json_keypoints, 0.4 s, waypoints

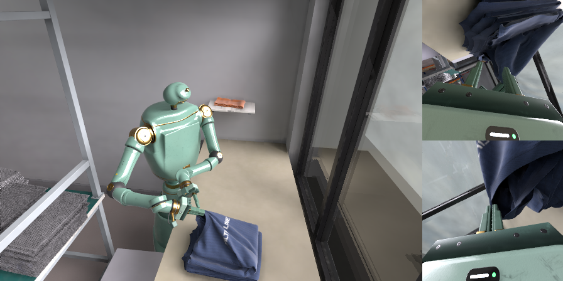R 549 -243 1009, 55 74 -38, -34 -22 -92, 2. L 447 -205 942, 85 -36 -39, 53 61 59, 45. Base. Camera 1209 -857 1877, -62 63 -47, 71 70 1
{"right": {"points": [483.6, -332.7, 1054.3, 553.0, -240.9, 1018.6, 545.6, -245.7, 998.5]}, "left": {"points": [345.3, -161.8, 989.4, 464.1, -185.1, 961.3, 429.5, -224.9, 923.2]}, "base": [0.0, 0.0, 0.000]}

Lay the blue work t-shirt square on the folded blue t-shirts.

{"right": {"points": [483.4, -332.8, 1054.3, 552.8, -240.9, 1018.8, 545.3, -245.8, 998.5]}, "left": {"points": [362.2, -167.5, 989.4, 482.5, -188.0, 963.3, 450.2, -246.0, 948.5]}}
